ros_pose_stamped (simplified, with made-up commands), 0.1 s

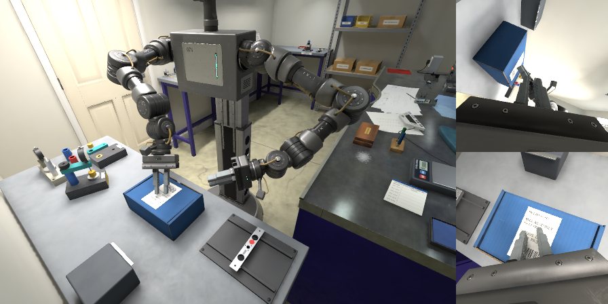R 606 157 97, 49 30 -82, 52 -85 0, 20. L 529 316 152, 65 -75 -15, 21 -2 98, 12. Base. Camera 919 635 597, -69 -45 -56, -53 85 -3
right_pose: {position: {x: 0.6061, y: 0.1567, z: 0.0969}, orientation: {x: -0.918, y: -0.258, z: -0.291, w: 0.080}}
right_gripper: {position: 0.0201}
left_pose: {position: {x: 0.5294, y: 0.3160, z: 0.1524}, orientation: {x: 0.690, y: 0.316, z: 0.182, w: 0.626}}
left_gripper: {position: 0.0122}
base: {forward: 0.0000, left: 0.0000, turn_left: 0.000}

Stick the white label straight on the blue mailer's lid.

right_pose: {position: {x: 0.6064, y: 0.1569, z: 0.0890}, orientation: {x: -0.918, y: -0.258, z: -0.290, w: 0.080}}
left_pose: {position: {x: 0.5312, y: 0.3257, z: 0.1547}, orientation: {x: 0.689, y: 0.317, z: 0.182, w: 0.626}}
left_gripper: {position: 0.0502}
